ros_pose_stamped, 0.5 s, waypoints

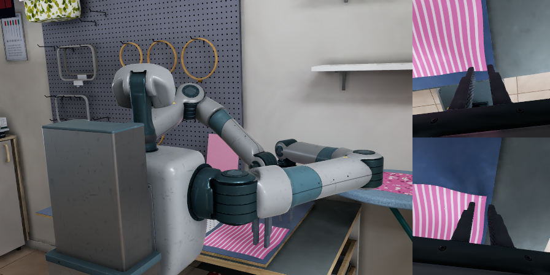R 628 -170 64, 0 3 -100, -1 -100 -3, 26. L 409 -165 64, 0 3 -100, -2 -100 -3, 26. Base. Camera -723 -638 657, 85 50 -20, 50 -87 -4
right_pose: {position: {x: 0.6282, y: -0.1704, z: 0.0638}, orientation: {x: -1.000, y: 0.007, z: 0.000, w: 0.015}}
right_gripper: {position: 0.0260}
left_pose: {position: {x: 0.4094, y: -0.1647, z: 0.0641}, orientation: {x: -1.000, y: 0.009, z: 0.001, w: 0.016}}
left_gripper: {position: 0.0261}
base: {forward: 0.0000, left: 0.0000, turn_left: 0.000}

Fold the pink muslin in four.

right_pose: {position: {x: 0.6289, y: -0.1694, z: 0.0249}, orientation: {x: -1.000, y: 0.007, z: -0.002, w: 0.015}}
left_pose: {position: {x: 0.4099, y: -0.1652, z: 0.0247}, orientation: {x: -1.000, y: 0.010, z: 0.000, w: 0.016}}
base: {forward: 0.0000, left: 0.0001, turn_left: 0.000}
